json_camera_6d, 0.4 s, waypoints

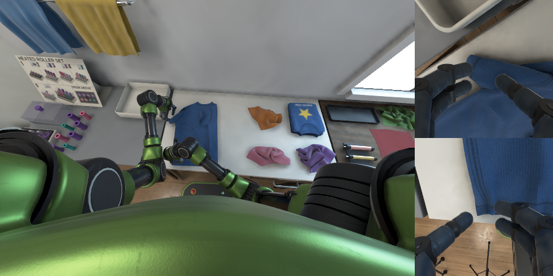R -190 124 782, -17 39 90, 99 8 15, 24, tips 0 -21 146, 12 20 147, -12 20 147. L -241 -144 895, 0 41 91, 68 -67 30, 26, tips 0 22 146, 12 -21 147, -12 -21 147. Base. Head 3 66. Camera 1600, 0 -41 -91
{"right": {"position": [-0.190, 0.124, 0.782], "rotation": [0.010, -0.916, 0.401, 0.985, 0.077, 0.151], "gripper": 0.024, "thumb": [0.000, -0.021, 0.146], "index": [0.012, 0.020, 0.147], "middle": [-0.012, 0.020, 0.147]}, "left": {"position": [-0.241, -0.144, 0.895], "rotation": [-0.736, -0.619, 0.274, 0.677, -0.672, 0.301], "gripper": 0.026, "thumb": [0.000, 0.022, 0.146], "index": [0.012, -0.021, 0.147], "middle": [-0.012, -0.021, 0.147]}, "base": [0.000, 0.000, 0.000], "head": [0.049, 1.151]}

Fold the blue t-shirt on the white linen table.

{"right": {"position": [-0.194, 0.139, 0.815], "rotation": [0.011, -0.915, 0.404, 0.994, 0.054, 0.093], "gripper": 0.026, "thumb": [0.000, -0.022, 0.146], "index": [0.012, 0.021, 0.147], "middle": [-0.012, 0.021, 0.147]}, "left": {"position": [-0.247, -0.124, 0.931], "rotation": [-0.715, -0.639, 0.285, 0.699, -0.652, 0.294], "gripper": 0.026, "thumb": [0.000, 0.022, 0.146], "index": [0.012, -0.021, 0.147], "middle": [-0.012, -0.021, 0.147]}, "base": [0.000, 0.000, 0.000], "head": [0.049, 1.151]}
